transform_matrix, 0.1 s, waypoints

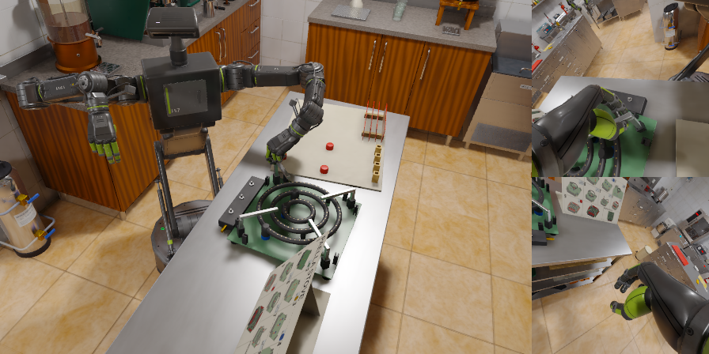R 441 -282 1167, 0 0 -100, 100 0 0, 24, tips 15 28 125, 23 66 125, 6 66 125, -10 40 66, -22 39 59. L 461 250 1045, -12 3 -99, -5 100 4, 6, tips 16 -36 124, 24 -57 125, 7 -57 125, -10 -43 56, -22 -42 50. Base. Camera 1520 -183 1948, -71 26 -65, 32 95 3
right matrix: 0.001 1.000 0.001 0.441 1.000 -0.001 -0.001 -0.282 -0.001 0.001 -1.000 1.167; gripper: 0.024; thumb: 0.015 0.028 0.125; index: 0.023 0.066 0.125; middle: 0.006 0.066 0.125; ring: -0.010 0.040 0.066; little: -0.022 0.039 0.059
left matrix: -0.991 -0.047 -0.125 0.461 -0.051 0.998 0.034 0.250 0.123 0.040 -0.992 1.045; gripper: 0.006; thumb: 0.016 -0.036 0.124; index: 0.024 -0.057 0.125; middle: 0.007 -0.057 0.125; ring: -0.010 -0.043 0.056; little: -0.022 -0.042 0.050
base: 0.000 0.000 0.000

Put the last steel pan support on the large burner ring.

right matrix: 0.001 1.000 0.001 0.441 1.000 -0.001 0.000 -0.282 0.000 0.001 -1.000 1.167; gripper: 0.025; thumb: 0.014 0.027 0.125; little: -0.021 0.039 0.059
left matrix: -0.984 -0.044 -0.171 0.466 -0.043 0.999 -0.012 0.255 0.171 -0.004 -0.985 1.039; gripper: 0.000; thumb: 0.019 -0.058 0.115; index: 0.022 -0.047 0.121; middle: 0.006 -0.047 0.120; little: -0.021 -0.042 0.050
